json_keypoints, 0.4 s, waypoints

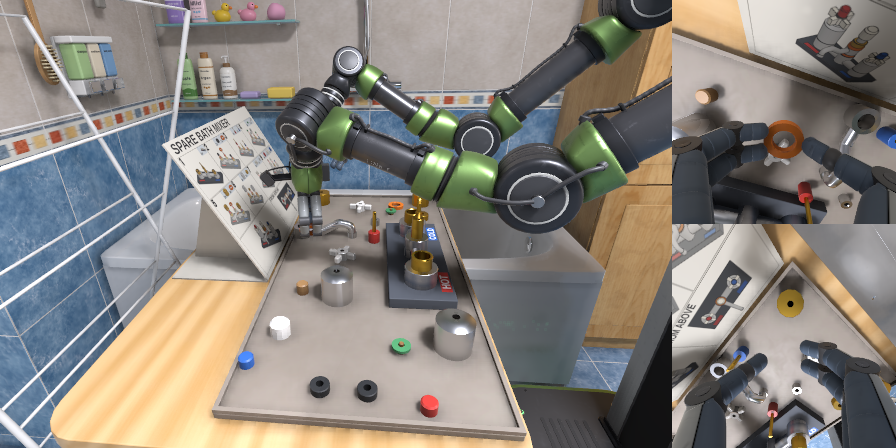R 691 -265 132, 0 0 -100, -67 -74 0, 35, tips 0 -27 145, 12 26 147, -12 26 147. L 698 -10 75, 0 2 -100, 23 -97 -2, 32, tips 0 26 129, 12 -23 131, -12 -23 131. Base. Camera 567 650 406, 11 -90 -43, -99 -11 -3
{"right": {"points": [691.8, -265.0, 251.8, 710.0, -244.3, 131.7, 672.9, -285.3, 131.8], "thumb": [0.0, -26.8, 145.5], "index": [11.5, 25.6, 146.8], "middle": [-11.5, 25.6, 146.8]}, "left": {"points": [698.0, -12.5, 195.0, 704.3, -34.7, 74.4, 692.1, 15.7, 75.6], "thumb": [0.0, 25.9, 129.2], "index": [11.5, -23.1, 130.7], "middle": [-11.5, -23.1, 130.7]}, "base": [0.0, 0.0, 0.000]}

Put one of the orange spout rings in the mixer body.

{"right": {"points": [691.8, -264.9, 251.6, 710.2, -244.1, 131.5, 672.8, -285.4, 131.6], "thumb": [0.0, -26.9, 145.8], "index": [11.5, 25.9, 146.9], "middle": [-11.5, 25.9, 146.9]}, "left": {"points": [526.2, -3.9, 281.8, 535.4, -23.0, 162.2, 524.6, 12.6, 161.5], "thumb": [0.0, 23.2, 128.4], "index": [11.5, -22.2, 129.9], "middle": [-11.5, -22.2, 129.9]}, "base": [0.1, -0.2, 0.000]}
